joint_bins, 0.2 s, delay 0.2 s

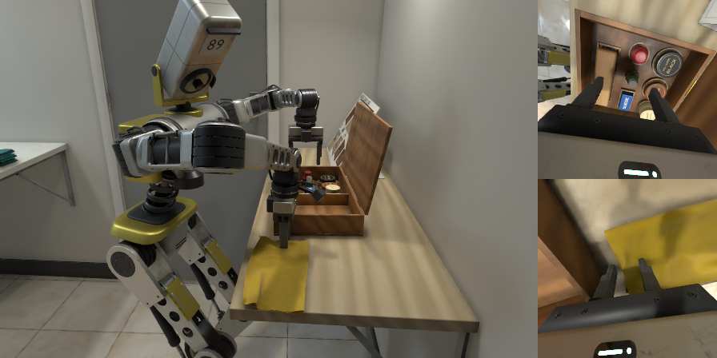R joints 106 27 -113 117 -85 73 76, 354 -83 835, 1 -5 -100, 18 -98 5, 38. L joints 107 78 -94 131 101 -97 -18, 311 291 927, 0 0 -100, 95 31 0, 80. Torso joints 320. Base. Camera 599 -903 1311, -31 89 -34, 95 33 -1

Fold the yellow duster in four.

128 128 128 128 127 128 128 89 128 128 128 128 128 128 128 185 128 128 128 128
